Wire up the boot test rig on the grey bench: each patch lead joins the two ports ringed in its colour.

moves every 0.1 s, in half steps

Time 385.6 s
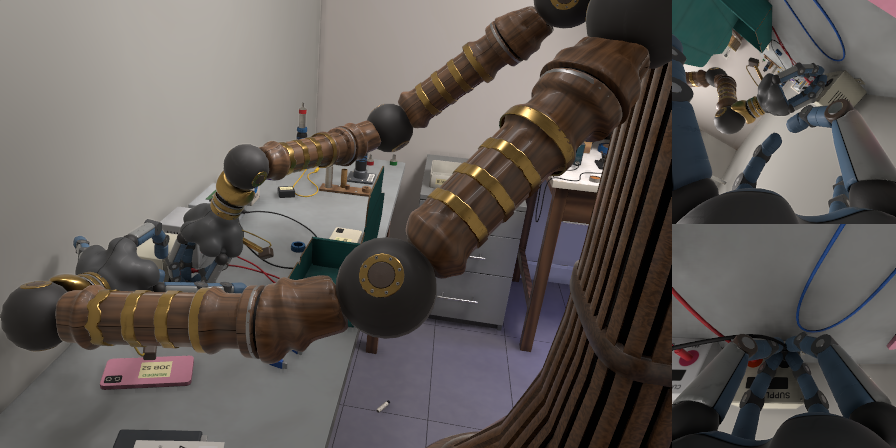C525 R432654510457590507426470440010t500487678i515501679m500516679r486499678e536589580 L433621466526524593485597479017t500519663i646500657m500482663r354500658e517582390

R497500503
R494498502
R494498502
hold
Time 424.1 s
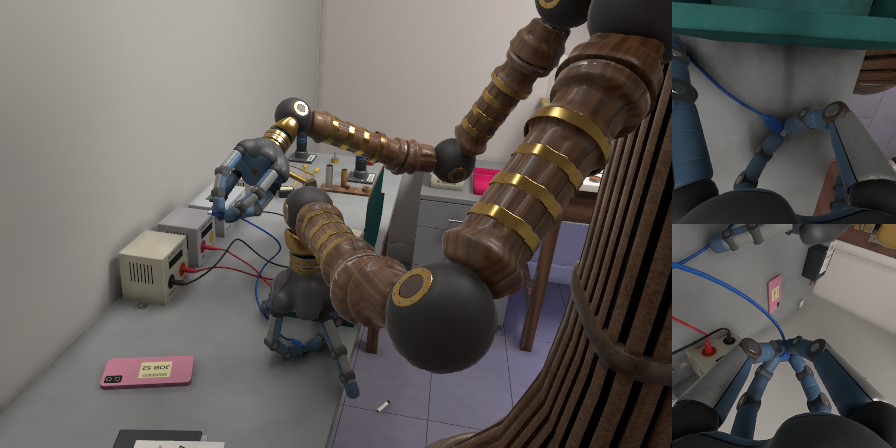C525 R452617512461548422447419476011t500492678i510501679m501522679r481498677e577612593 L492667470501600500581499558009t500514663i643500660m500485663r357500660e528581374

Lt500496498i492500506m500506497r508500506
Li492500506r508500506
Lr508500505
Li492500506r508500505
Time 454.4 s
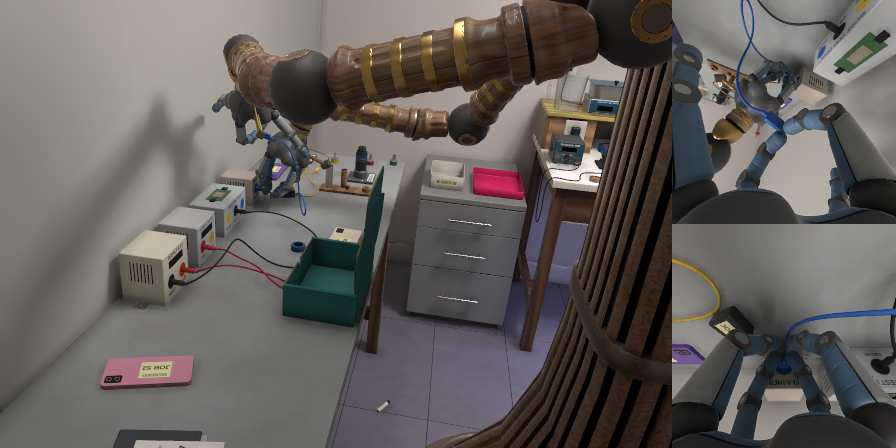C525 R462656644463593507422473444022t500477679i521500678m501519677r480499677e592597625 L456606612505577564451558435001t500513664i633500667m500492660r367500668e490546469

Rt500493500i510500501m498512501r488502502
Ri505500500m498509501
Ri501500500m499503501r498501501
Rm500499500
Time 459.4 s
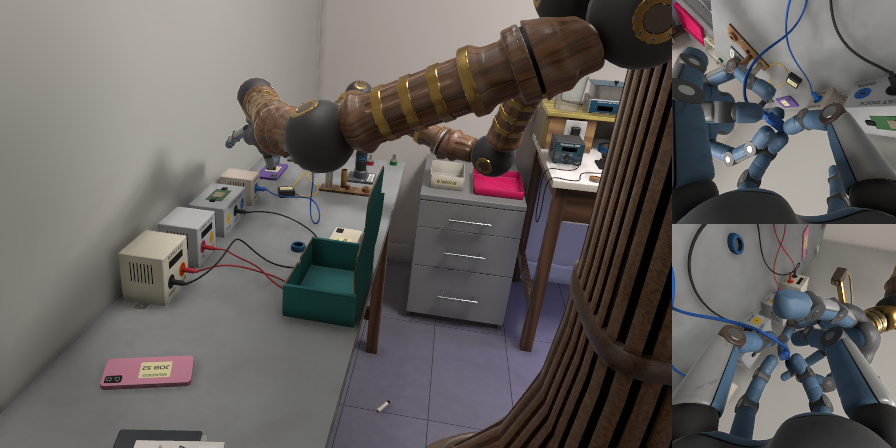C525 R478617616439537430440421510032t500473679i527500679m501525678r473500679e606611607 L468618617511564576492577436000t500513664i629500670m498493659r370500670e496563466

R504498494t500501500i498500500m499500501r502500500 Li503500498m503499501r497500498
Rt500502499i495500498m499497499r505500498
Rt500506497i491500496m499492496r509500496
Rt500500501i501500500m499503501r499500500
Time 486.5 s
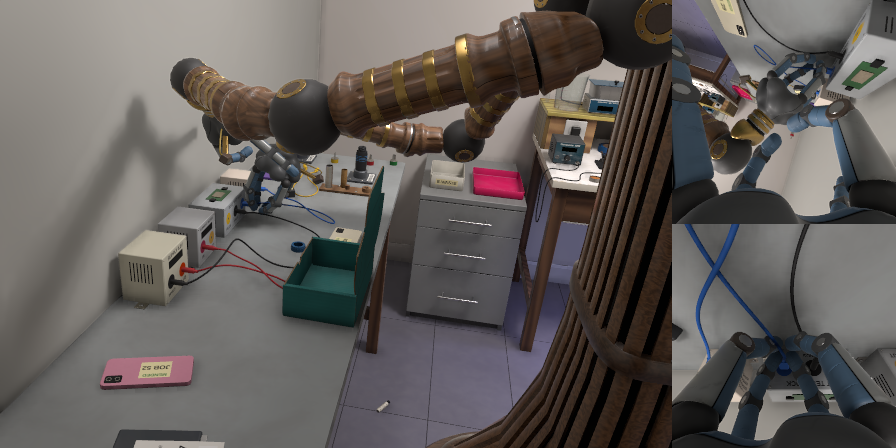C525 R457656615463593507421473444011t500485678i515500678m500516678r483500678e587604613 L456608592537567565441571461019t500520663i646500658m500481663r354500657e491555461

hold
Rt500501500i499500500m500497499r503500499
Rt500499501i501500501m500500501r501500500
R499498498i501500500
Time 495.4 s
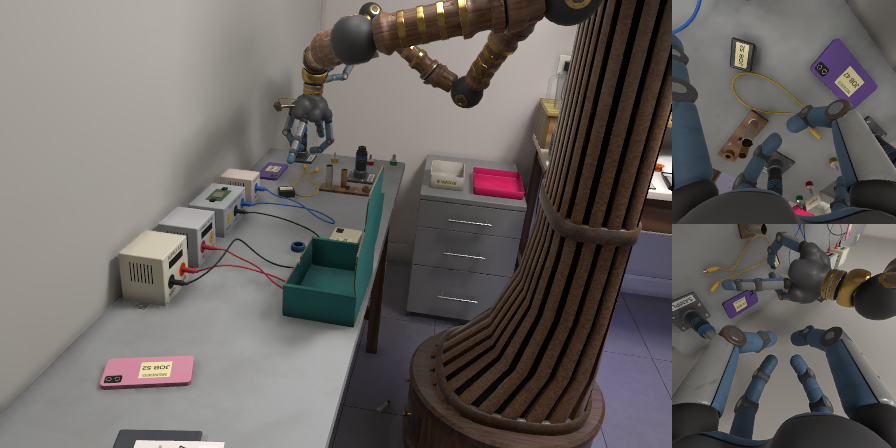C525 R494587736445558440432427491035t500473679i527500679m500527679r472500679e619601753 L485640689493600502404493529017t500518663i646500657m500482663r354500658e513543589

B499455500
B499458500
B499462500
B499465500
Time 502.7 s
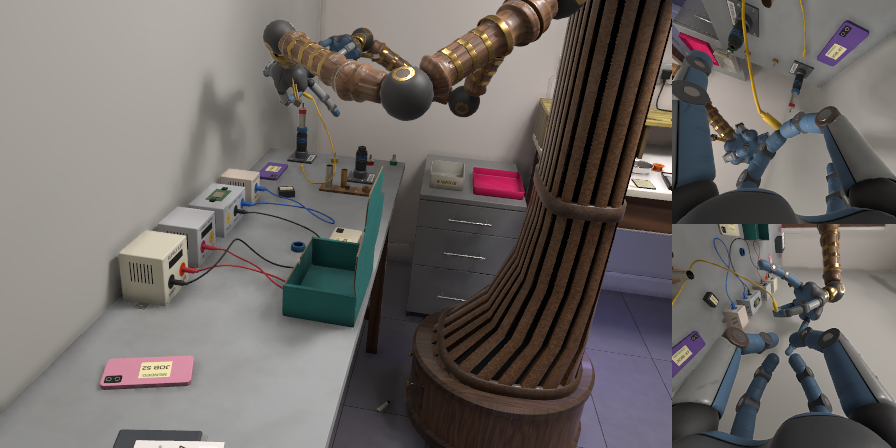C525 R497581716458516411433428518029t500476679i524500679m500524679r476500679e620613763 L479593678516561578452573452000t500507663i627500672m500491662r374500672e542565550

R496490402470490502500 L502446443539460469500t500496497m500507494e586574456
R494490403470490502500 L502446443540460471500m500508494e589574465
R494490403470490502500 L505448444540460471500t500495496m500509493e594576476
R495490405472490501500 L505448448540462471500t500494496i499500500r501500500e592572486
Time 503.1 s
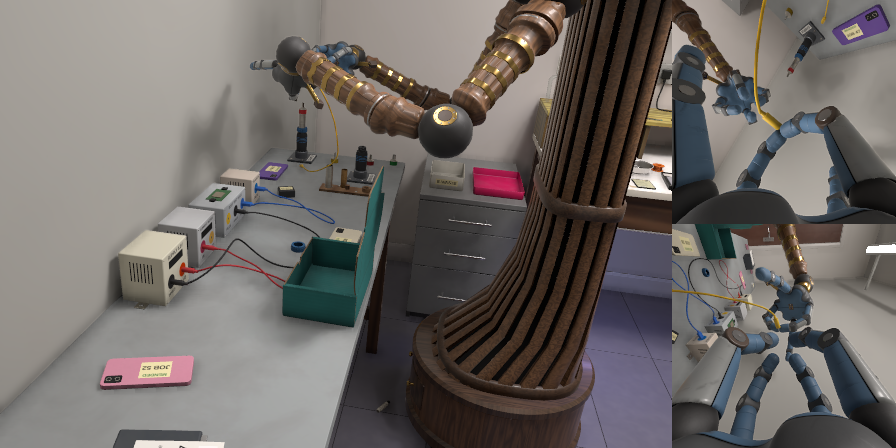C525 R495578694466495406432433528029t500476679i524500679m500524679r476500679e617616754 L479580666499534594484593467000t500507662i631500669m500491662r369500669e562581541

R490490409479494502500 L505458461531470476500t500494495i498500501m500510492
R485488417487496501500 L504472474521480483500i497500502m500511491r502500501
R487490438494498500500 L504484488511490491500t500493494m500512490r502500501
R490492461 L501494497506496498500i497500502r503500502
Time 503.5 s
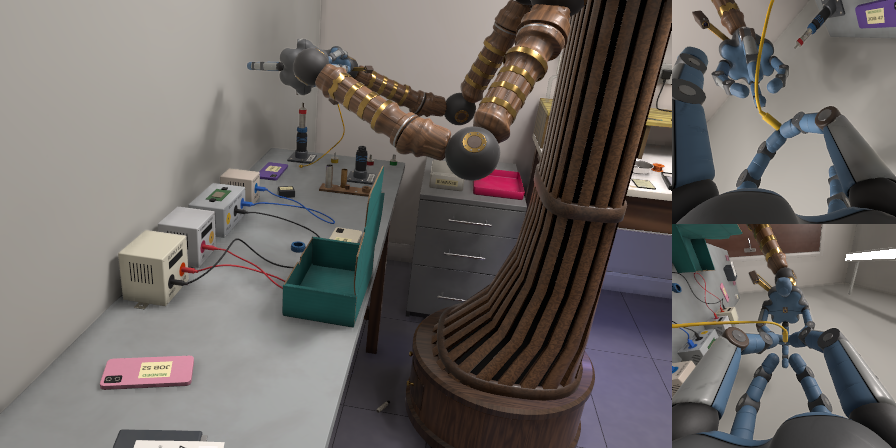C525 R492575675470485406431436532029t500476679i524500679m500524679r476500679e613616749 L479573659486518597502598482000t500506662i628500670m500491662r371500670e574590540

R494494481 Lt500492494i495500503m500513489r506500503
Lt500495496i493500504m500509493r509500505
R503498501 Li492500504r509500504
Lr507500504
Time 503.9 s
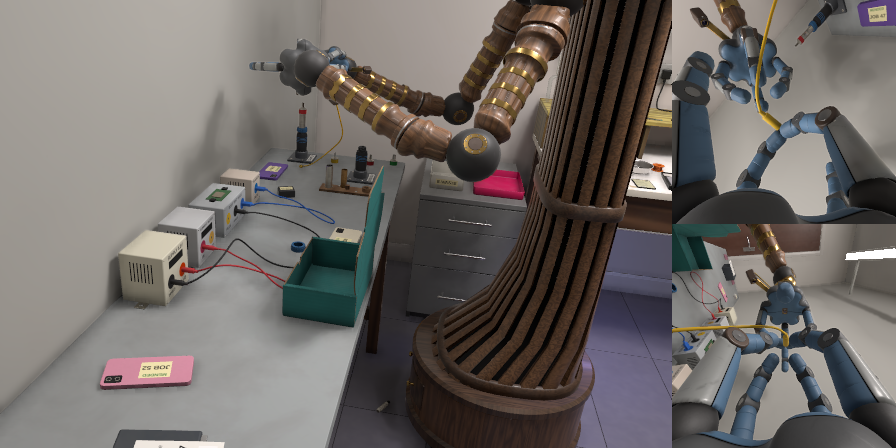C525 R491575672470485406431436533029t500476679i524500679m500524679r476500679e612616749 L478573659486517597502599483000t500506663i622500674m500491662r379500674e575591540

Li495500502
hold
Li497500501r502500501
hold
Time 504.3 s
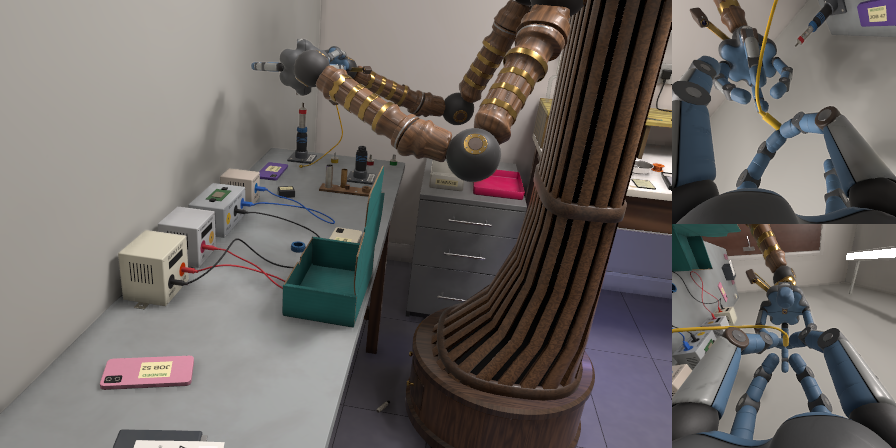C525 R491575672470485406431436533029t500476679i524500679m500524679r476500679e612616749 L478573659486517597502599483000t500506663i617500676m500491662r383500677e575591540

R504498505 L503496503
R505500507 L504496505
R505500507 L504498505
hold
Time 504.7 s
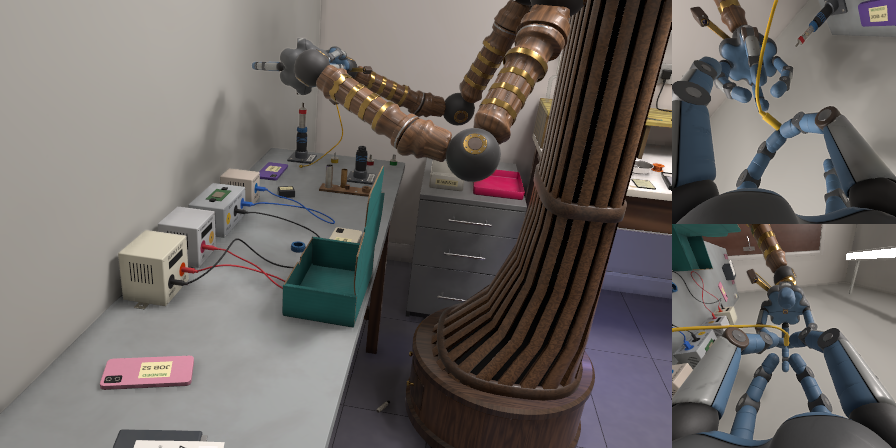C525 R491575673470485406431436533029t500476679i524500679m500524679r476500679e612616749 L479573660486517597502599483000t500506663i616500676m500491662r384500677e575591540

L503498503
hold
R502498499
R495494489
R487488475501502502500
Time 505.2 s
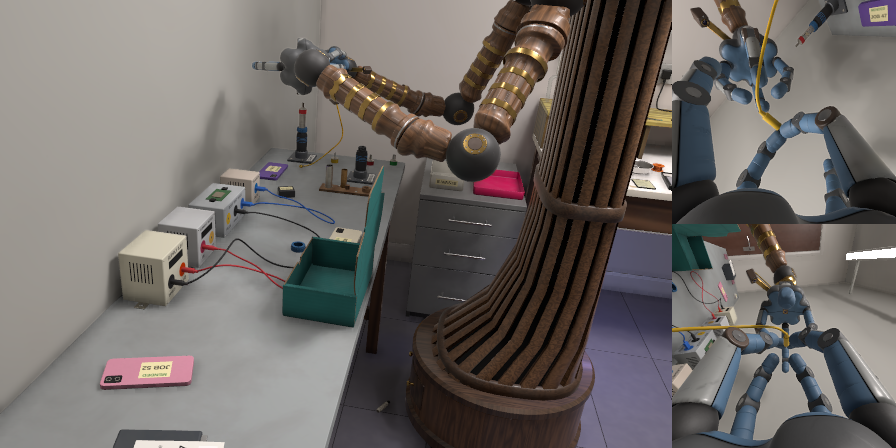C525 R490575672470485406431436533029t500476679i524500679m500524679r476500679e611616749 L479573660486517597502599483000t500506663i616500676m500491662r384500677e575591540

R483488464
R485490459e473486507
R489492468
R496494480
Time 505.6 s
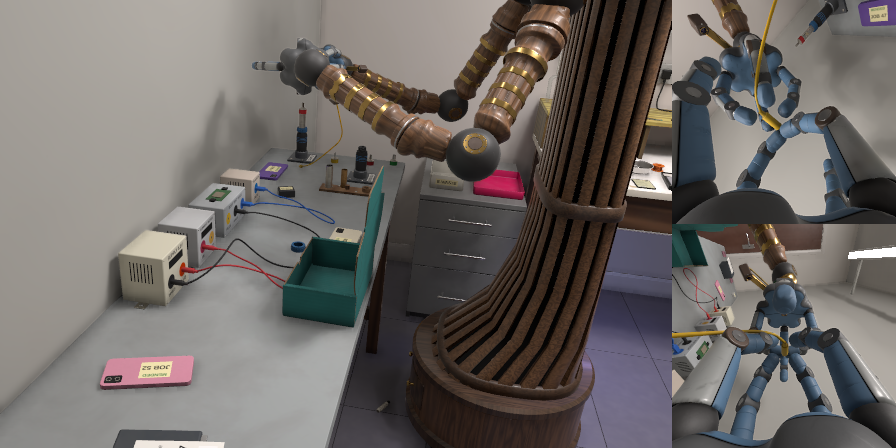C525 R486573664470485406431435533029t500476679i524500679m500524679r476500679e606613750 L478573660486517597502599483000t500506663i616500676m500491662r384500677e575590540

R501494491
hold
hold
hold
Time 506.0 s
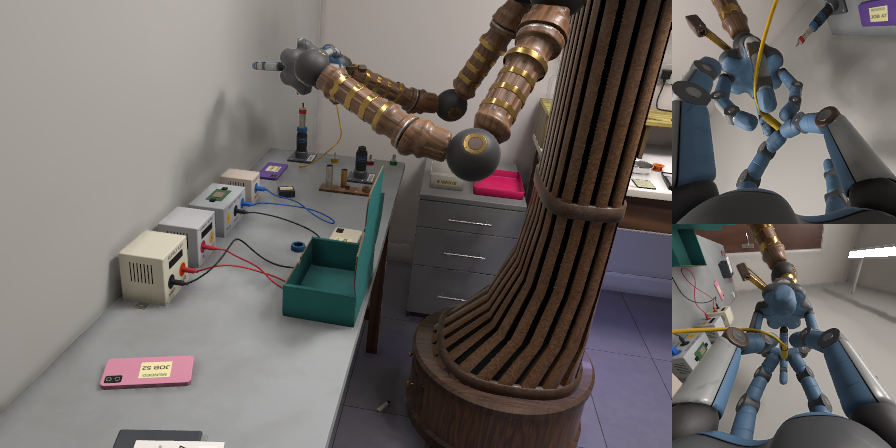C525 R486572662469485406432435533029t500476679i524500679m500524679r476500679e606613750 L479573660486517597502599483000t500506663i616500676m500491662r384500677e575591540

hold
Rt500505500i495500500m500496500r505500500
hold
Rt500505500i495500500m500495500r505500500
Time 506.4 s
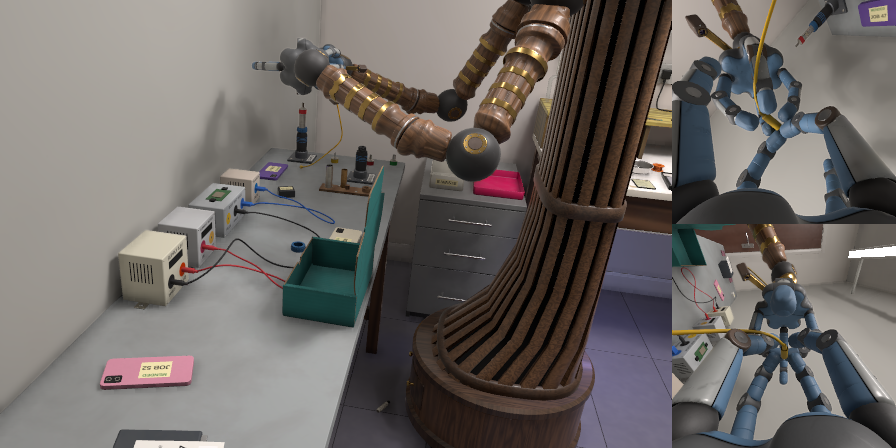C525 R486572662469485406432435533023t500479679i521500679m500522679r479500679e606613750 L479573660486517597502599483000t500506663i616500676m500491662r384500677e575591540

Rt500505500i495500500m500495500r505500500
Rt500505500i495500500m500495500r505500500
Rt500505500i495500500m501500500r505500500
Rt500502499i498500499m500498499r502500499
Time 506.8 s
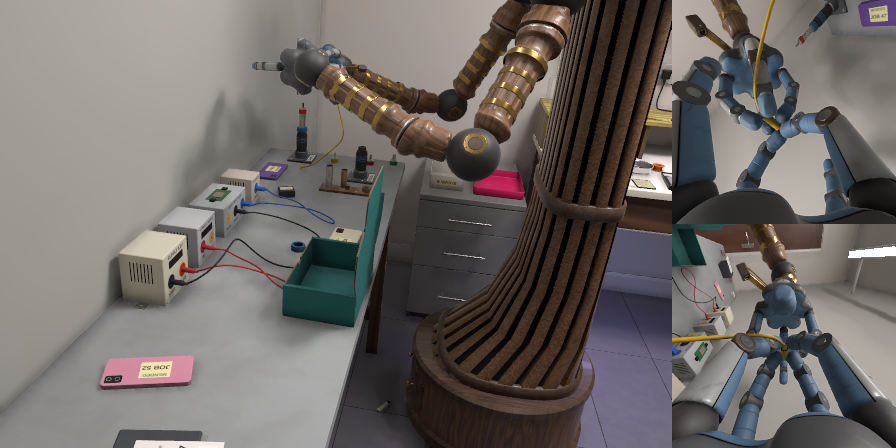C525 R486572663469485406432435533016t500484680i517500680m500519680r483500680e606613750 L479573660486517597502599483000t500506662i616500676m500491662r384500677e575591540

Rt500509495i486500493m500486493r513500493
Rt500517490i476500485m500475486r524500485
Rt500521487i469500480m500469480r531500480
hold
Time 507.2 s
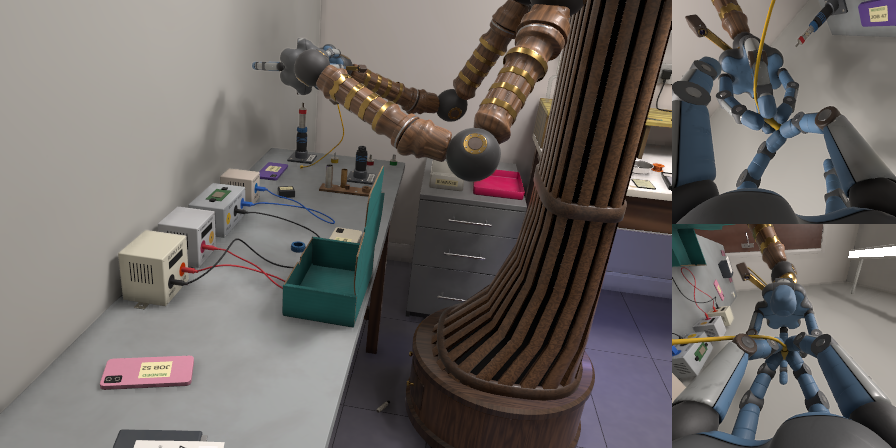C525 R486572662469485406432435533011t500486678i515501679m501516678r485499678e606613750 L479573660486517597502599483000t500506662i616500676m500491663r384500677e575591540

Rm499471481r528501481
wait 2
Lt500498498m500505496
Lt500500499m500501500
Lt500501500m500499500
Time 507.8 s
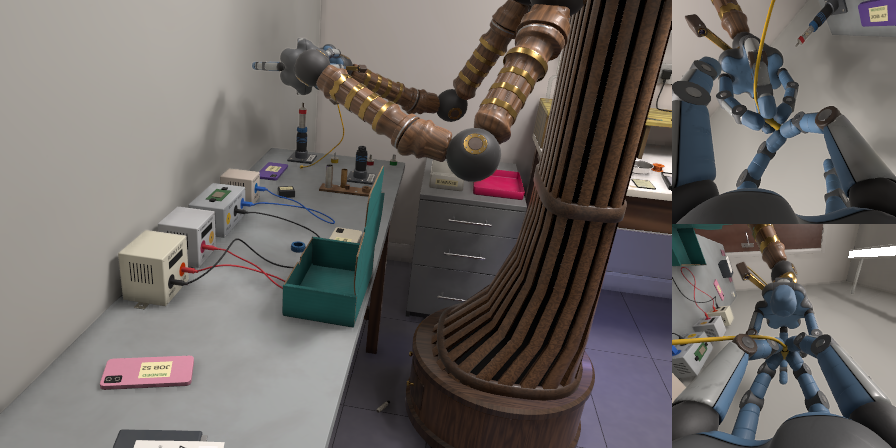C525 R486572662469485406432435533010t500487678i515501679m501516678r486499678e606613750 L479573660486517597502599483000t500507662i616500676m500491663r384500677e575591540

Lt500502500m500498500
Lt500503500m500497500
Lt500504500i502500499m500496500r498500499
Lt500511500i513500493m500491500r486500493
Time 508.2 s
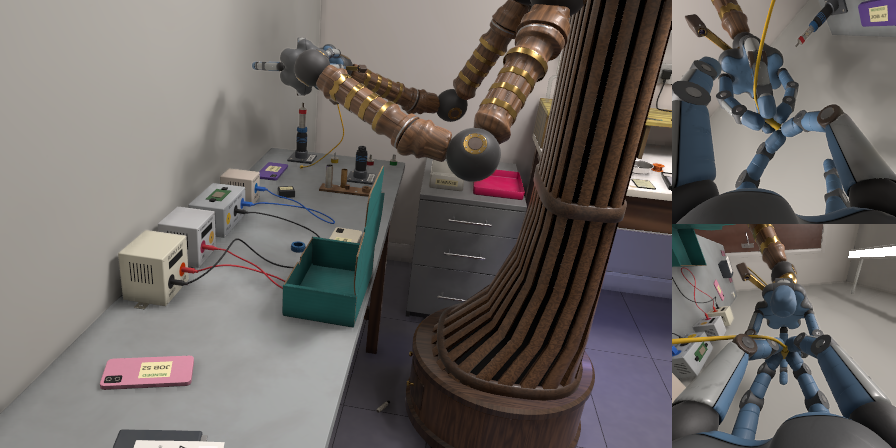C525 R486572662469485406432435533010t500487678i515501679m501516678r486499678e606613750 L479573660486517597502599483001t500510662i616500676m500489662r384500677e575591540

Lt500509500i517500491m500493500r481500489
Lt500506501i521500487r478500486
Li517500489
Li513500491r489500491
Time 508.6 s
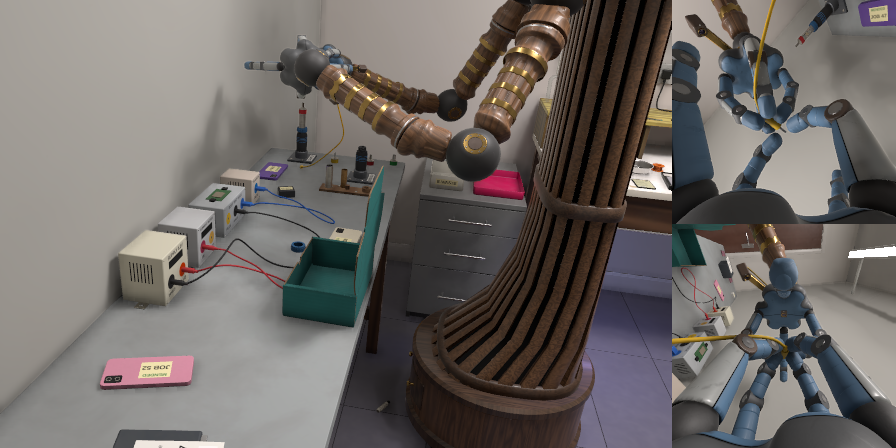C525 R486572662469485406432435533010t500487678i515501679m501516678r486499678e606613750 L479573660486517597502599483017t500519663i638500664m500482662r361500664e575591540

Li507500494r493500494
L504498494i503500497
L506496482i503500497
L500492474
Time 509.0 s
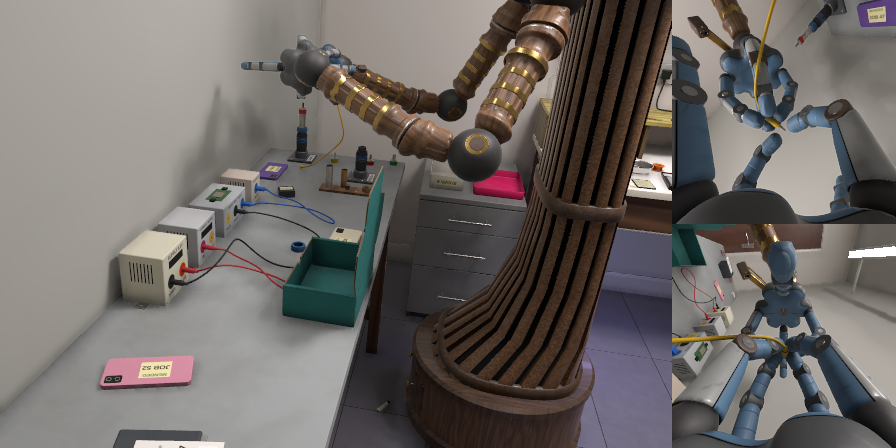C525 R486572662469485406432435533010t500487678i515501679m501516678r486499678e606613750 L479573658486517597502598483017t500519663i642500661m500482662r355500658e576591540

L488492472
L484494478i505500496
L492498490
L498498501i502500498
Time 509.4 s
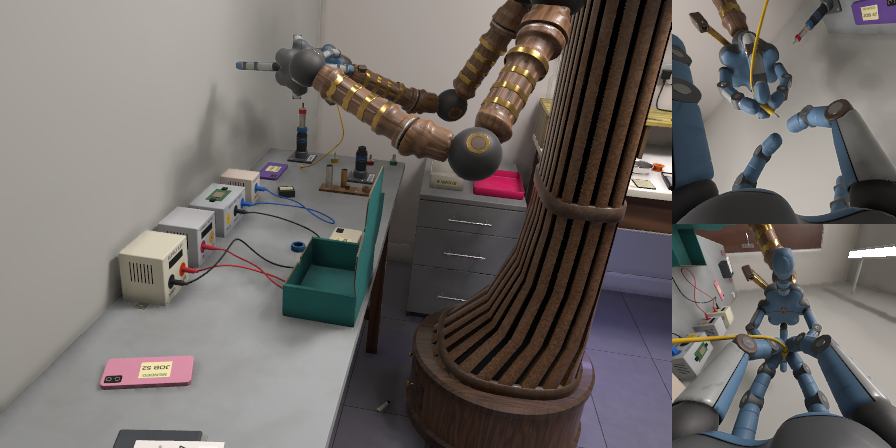C525 R486572662469485406432435533010t500487678i515501679m501516678r486499678e606613750 L476572653486517597502598483017t500519663i646500658m500482662r354500658e575590539

R503498503
hold
L503498501
hold
L503498501
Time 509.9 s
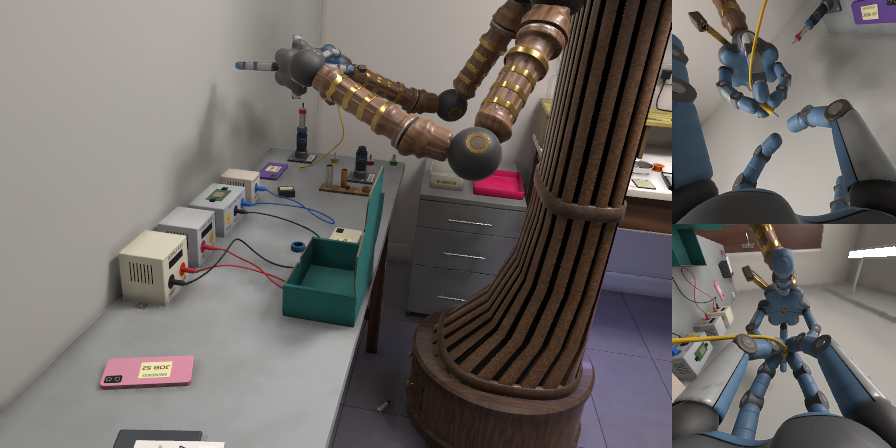C525 R486572662469485406432435533010t500487678i515501679m501516678r486499678e606613750 L476572653486517597502599483017t500519663i646500658m500482662r354500658e575590539

R505498502
R515500509
R527500517501500502500 L503498501497502499500e489488494
R540500529503500501500 L500502494487510499500e461456479
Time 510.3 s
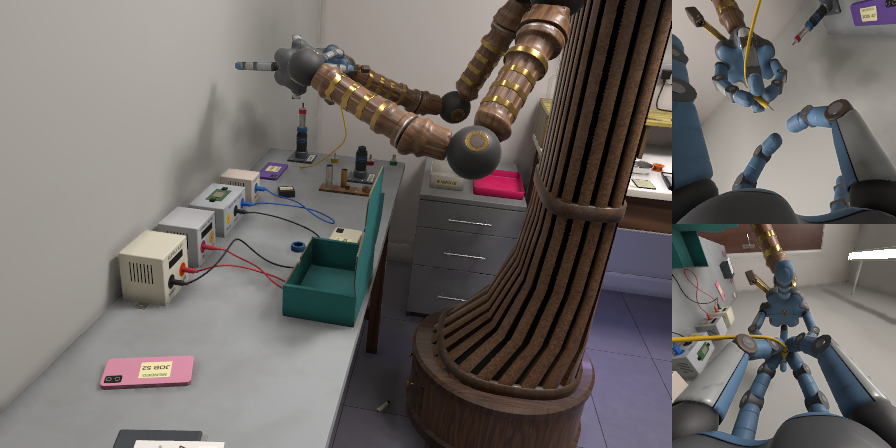C525 R490573665469485406432434533010t500487678i515501679m501516678r486499678e609615749 L476572652487519597503598481017t500519663i646500658m500482662r354500658e575589538

R551500535504498500500 L494506492471522499500
R555502540504498500500 L496520521456532503500
R554506542505498502500 L501536560447536509500
R550510553508496503500 L507546586444538512500e373386544
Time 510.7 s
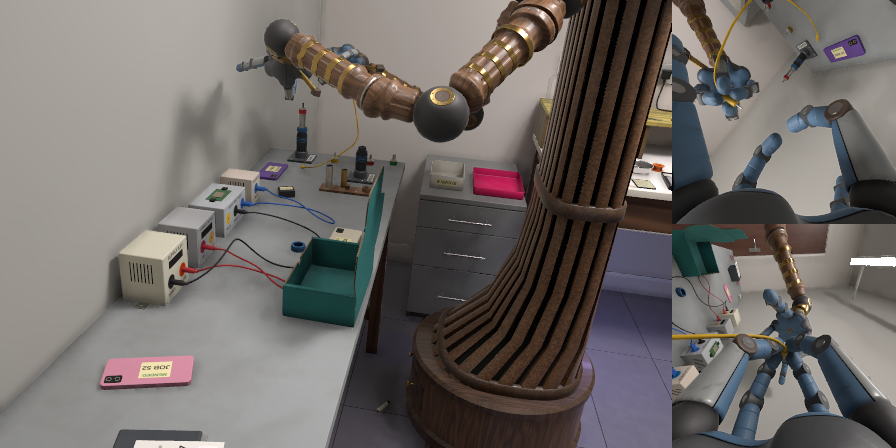C525 R501574673469489405432433530010t500487678i515501679m501516678r486499678e619619745 L476579659509550586490586451017t500519663i646500658m500482662r354500658e555569537

R548512564512494502500 L512548590444538512500e374386567
R547514571514494503500 L513550590447538513500e383396590
R546516574516496502500 L513554588448536515500e397410608
R543518573516494502500 L512558586452530515500e415428618
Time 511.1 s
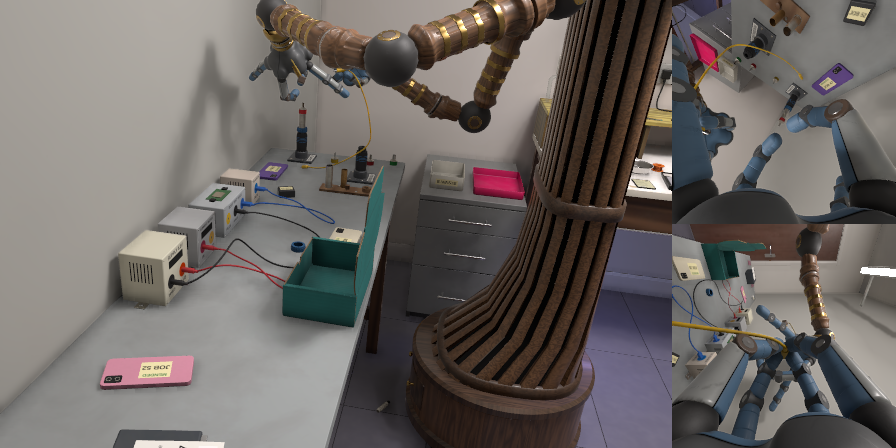C525 R511578689472499404433429521010t500487678i515501679m501516678r486499678e626620744 L478593677523580555465560428017t500519663i646500658m500482662r354500658e530547555

R541520572514494503500 L512562586458526518500e431442622
R534522572514494503500 L510568582463524520500e448460621
R530524572514494503500 L511572580468522522500e461474620
R524528572514496503500 L513574579470522521500e472480620
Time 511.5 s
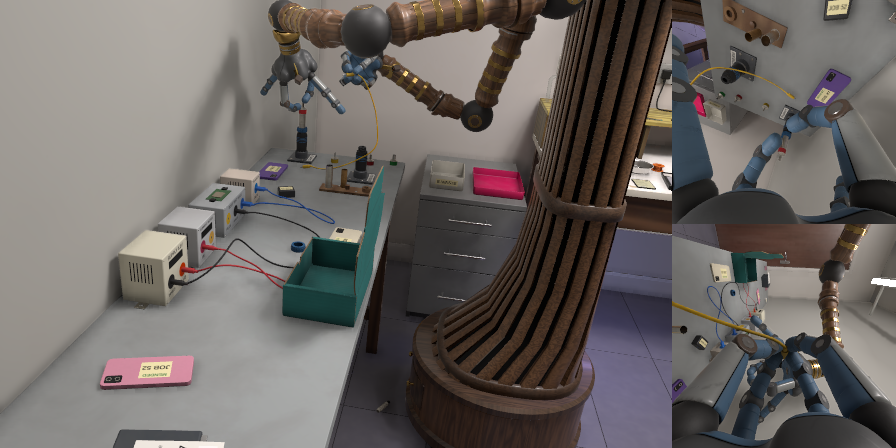C525 R518584704474508404434426512010t500487678i515501679m501516678r486499678e628620747 L480609695518595527444533424017t500519663i646500658m500482662r354500658e518537581

R520532570514496503500 L511574578472522522500
R517532567513496501500 L511576573474520522500
R512534566512496502500 L511578569476516521500
R512534566512496502500e498486542 L509580559481514517500e508514609
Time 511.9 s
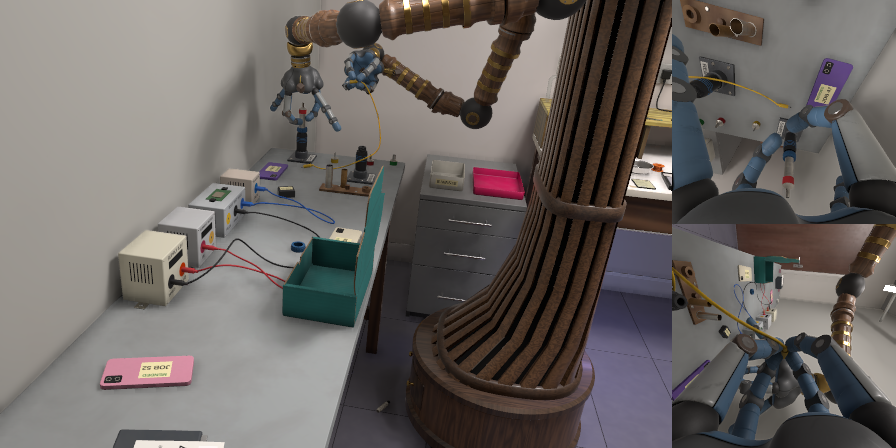C525 R521592720476516404435424504010t500487678i515501679m501516678r486499678e629619752 L481626710507600506430509429017t500519663i646500658m500482662r354500658e516537608

R513532562512498502500e500486541 L507578547486510514500e514520592
R509524548509498501500 L504562531491506510500e515522563
R508516529506498500500 L504544516497504508500
R505508513 L502524506
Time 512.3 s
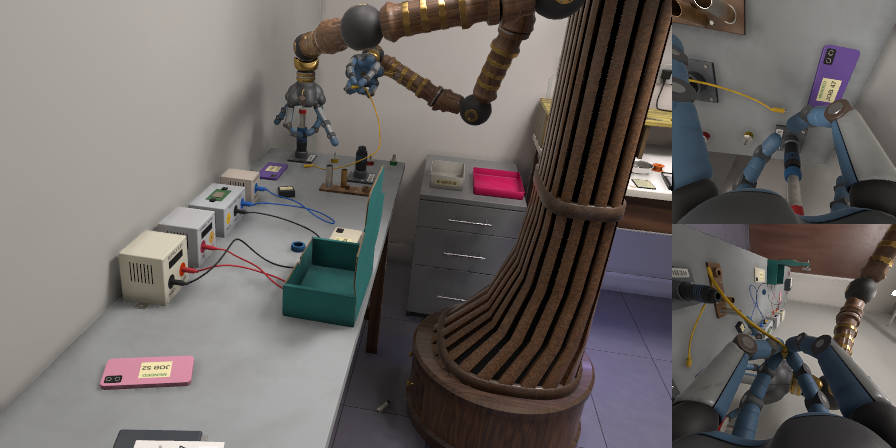C525 R523597730478521405435424499010t500487678i515501679m501516678r486499678e630617758 L481638717500600500426500433017t500519663i646500658m500482662r354500658e519540623

hold
R501498497
R502498499 L504500498500500500500
L502500499
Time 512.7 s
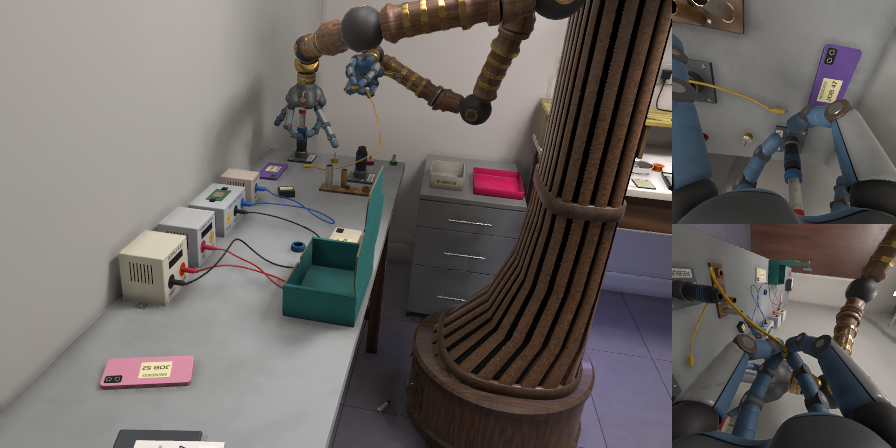C525 R523598730478521405435424498010t500487678i515501679m501516678r486499678e630617758 L481639717500600500426500433017t500519663i646500658m500482662r354500658e519541623

hold
hold
hold
R501498493 L502498495
R501498491 L501498493
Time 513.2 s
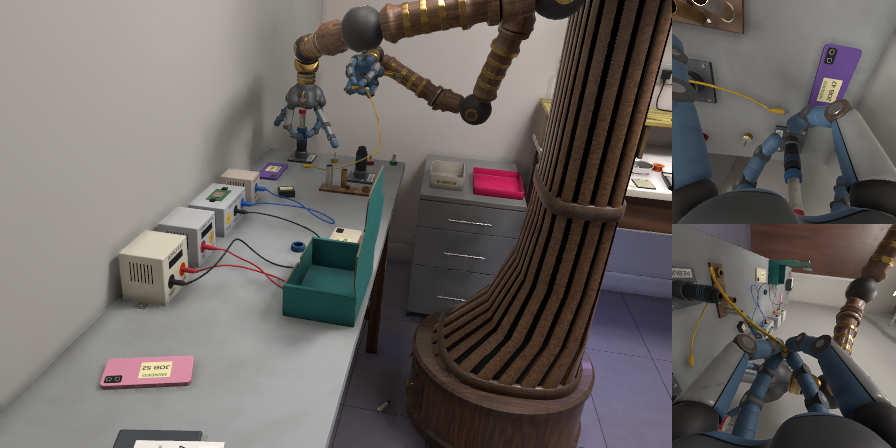C525 R523598730478521405435424498010t500487678i515501679m501516678r486499678e630617758 L481639717500600500426500433017t500519663i646500658m500482662r354500658e519541623

L501498493
hold
hold
hold
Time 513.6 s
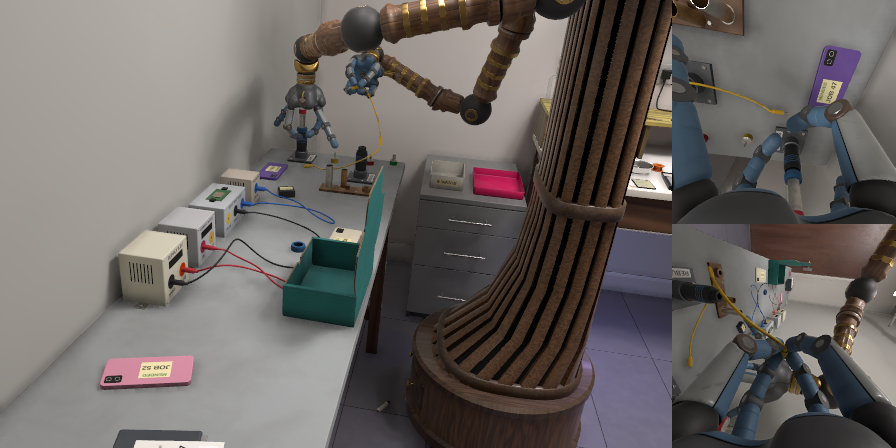C525 R523598730478521405435424498010t500487678i515501679m501516678r486499678e629617758 L481639716500600500426500433017t500519663i646500658m500482662r354500658e519541623

L502514504500494500500
L499534509502488499500
L495554515502484499500
L493564520502480499500e523536551
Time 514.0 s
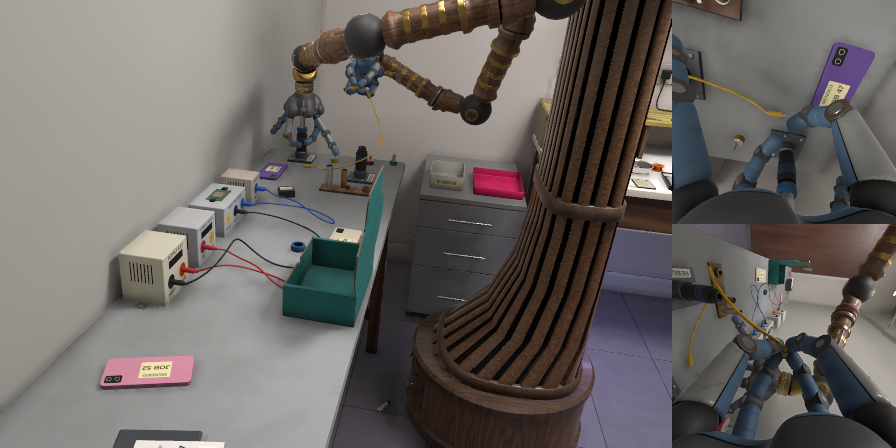C525 R523598730478521405435424498010t500487678i515501679m501516678r486499678e629617758 L480648719501600500433501426017t500519663i646500658m500482662r354500658e521546627

L496572521502478499500e527538556
L496570521503478501500e532540556
L497562514503484501500e531536548
L499550507501492502500
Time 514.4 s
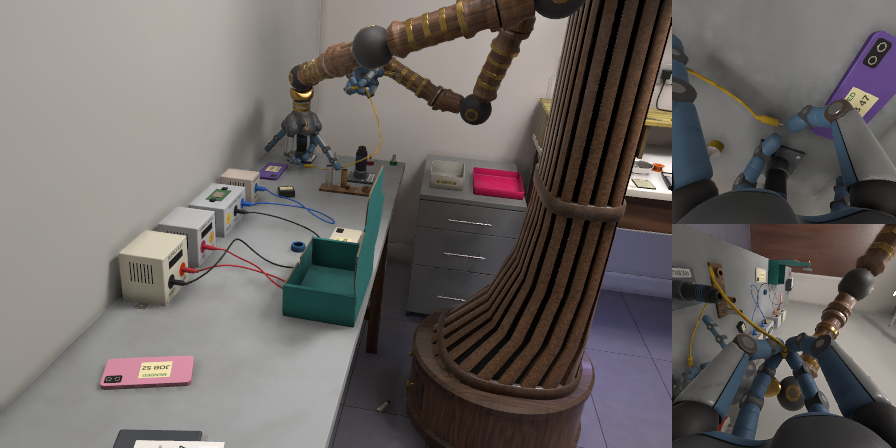C525 R523598730478521405435424498010t500487678i515501679m501516678r486499678e630617758 L479663724502600502444503417017t500519663i646500658m500482662r354500658e527554638

L501532502501496502500
L504518498
hold
L501500497
